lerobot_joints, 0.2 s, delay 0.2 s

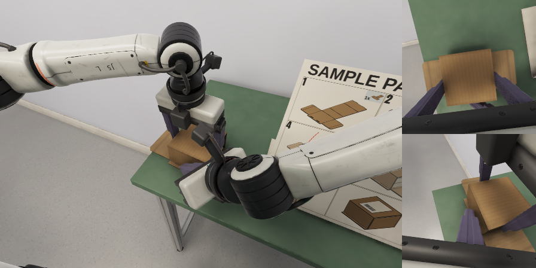R joints 108 9 -119 123 -143 47 93, 395 118 29, 44 55 -71, 77 -63 0, 0. L joints 89 34 -85 108 -97 91 59, 459 109 51, 15 -3 -99, -25 -97 -1, 111. Torso joints 257. Base. Head 14 46. Camera 148 19 427, 67 17 -72, 24 -97 0
{"right_j1.pos": 107.8, "right_j2.pos": 9.2, "right_j3.pos": -118.7, "right_j4.pos": 123.3, "right_j5.pos": -143.3, "right_j6.pos": 47.0, "right_j7.pos": 93.5, "right_grip.pos": 0, "left_j1.pos": 89.3, "left_j2.pos": 34.2, "left_j3.pos": -84.5, "left_j4.pos": 107.9, "left_j5.pos": -96.6, "left_j6.pos": 90.8, "left_j7.pos": 58.9, "left_grip.pos": 86, "t1.pos": 256.5, "forward.pos": 0.0, "left.pos": 0.0, "turn_left.pos": 0.0, "pan.pos": 13.9, "tilt.pos": 46.1}

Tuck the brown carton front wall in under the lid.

{"right_j1.pos": 107.9, "right_j2.pos": 8.9, "right_j3.pos": -118.2, "right_j4.pos": 123.8, "right_j5.pos": -143.4, "right_j6.pos": 48.0, "right_j7.pos": 93.9, "right_grip.pos": 0, "left_j1.pos": 89.1, "left_j2.pos": 34.3, "left_j3.pos": -84.6, "left_j4.pos": 108.2, "left_j5.pos": -97.2, "left_j6.pos": 90.3, "left_j7.pos": 59.1, "left_grip.pos": 79, "t1.pos": 256.4, "forward.pos": 0.0, "left.pos": 0.0, "turn_left.pos": 0.0, "pan.pos": 13.9, "tilt.pos": 46.1}
